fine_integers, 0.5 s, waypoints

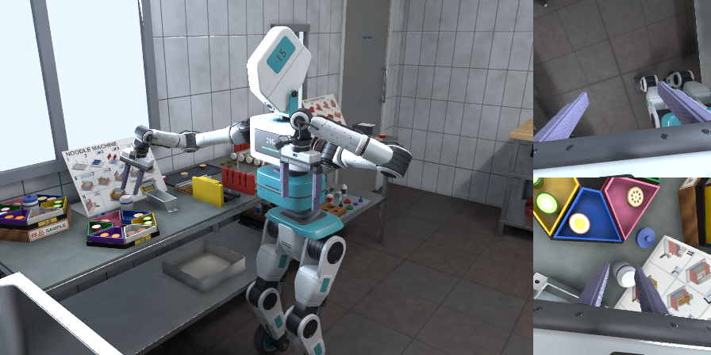R 534 -467 977, 21 -27 -94, 57 -75 35, 47. L 300 319 1106, 0 0 -100, 0 -100 0, 128. Base. Camera 1223 1250 1626, -61 -72 -32, -76 65 0
53380,-46722,97718,26591,8925,1682,4671,30036,31937,110593,31410,-4,-6,12800,0,0,0

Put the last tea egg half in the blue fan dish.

35528,-55261,97250,28240,6980,819,4672,30027,31940,110592,31420,-3,2,12800,-2,0,0
